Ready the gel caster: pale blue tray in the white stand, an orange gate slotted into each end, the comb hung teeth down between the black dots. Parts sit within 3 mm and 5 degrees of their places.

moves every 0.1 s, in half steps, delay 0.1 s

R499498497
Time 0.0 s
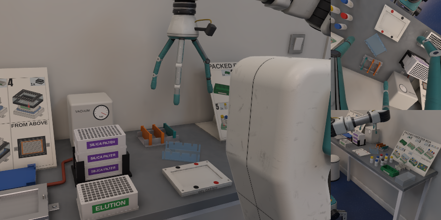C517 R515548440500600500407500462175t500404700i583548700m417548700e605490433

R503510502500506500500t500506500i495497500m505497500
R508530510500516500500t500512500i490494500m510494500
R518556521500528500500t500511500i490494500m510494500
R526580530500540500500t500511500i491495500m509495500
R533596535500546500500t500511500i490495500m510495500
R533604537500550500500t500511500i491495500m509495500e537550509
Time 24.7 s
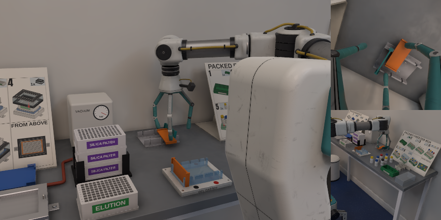C517 R513594484507600503409508460113t500437699i555531700m445531699e589514439

R499494494
R500488496
R502482497
R503480495
R509482489
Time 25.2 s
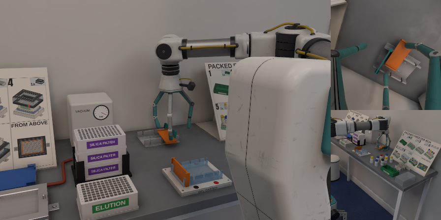C517 R513593484508600503409508460113t500437699i555531700m445531699e590513439

R513486482
R518490478
R520494479e526492500
R515496483
hold
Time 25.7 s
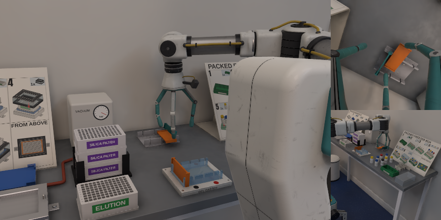C517 R516591481507600503409508460113t500437699i555531700m445531699e593512439

hold
hold
hold
R502502497500504500500
R504508498500506500500
R504516498
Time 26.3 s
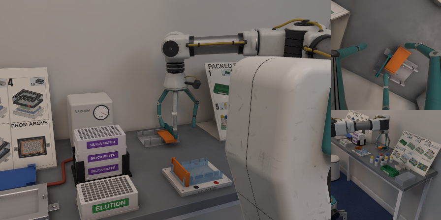C517 R517591480507600503409508460113t500437699i555531700m445531699e595511439

R503522499500504500500
R501520498
R499516497
hold
hold
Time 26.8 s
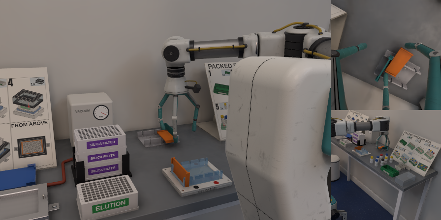C517 R517595481508600503407508463113t500437699i555531700m445531699e595513439

hold
Rt500503500i498499500m503498500
Rt500505500i496498500m505497500
Rt500505500i496498500
Rt500505500i496498500m505497500
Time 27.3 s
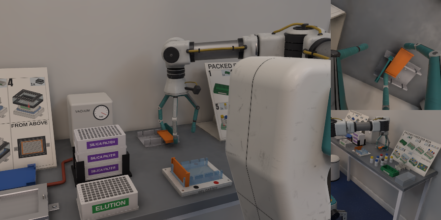C517 R517596480507600503407508463106t500441699i552530700m449529699e595514439

Rt500504500i496498500
Rt500506500i491495500m509495500
Rt500515499i480489498m520489498
Rt500519498i473485497m528486497
Rt500494500i497501500m502502500
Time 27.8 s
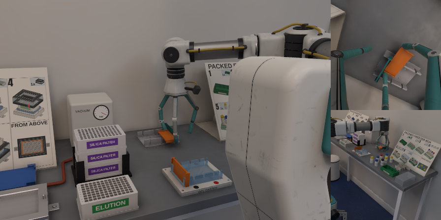C517 R517596480507600503408508463089t500456699i549525699m452524699e595514439

R501498498m501505500
Rt500487501i496504500m502506500
hold
Ri495501500m504501500
Rm505500500
